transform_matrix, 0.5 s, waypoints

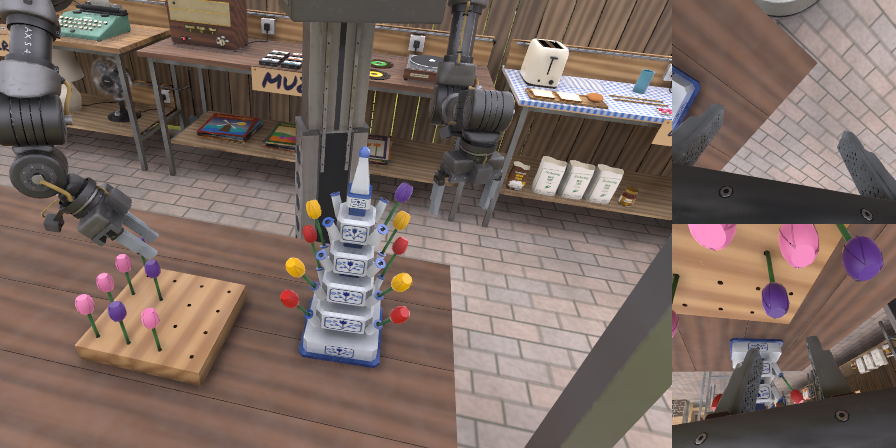R 396 -499 183, 2 61 -79, -100 -2 -4, 43. L 440 124 223, 0 0 -100, 0 100 0, 110. Camera 1062 -361 691, -76 26 -59, 27 96 7
right matrix: 0.038 -0.999 0.015 0.396 -0.792 -0.021 0.610 -0.499 -0.609 -0.035 -0.792 0.183; gripper: 0.043
left matrix: -1.000 0.000 0.001 0.440 0.000 1.000 0.000 0.124 -0.001 0.000 -1.000 0.223; gripper: 0.110

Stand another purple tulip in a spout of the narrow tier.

right matrix: 0.038 -0.999 0.023 0.396 -0.786 -0.016 0.618 -0.508 -0.617 -0.042 -0.786 0.161
left matrix: -1.000 0.000 0.000 0.440 0.000 1.000 0.000 0.125 0.000 0.000 -1.000 0.222
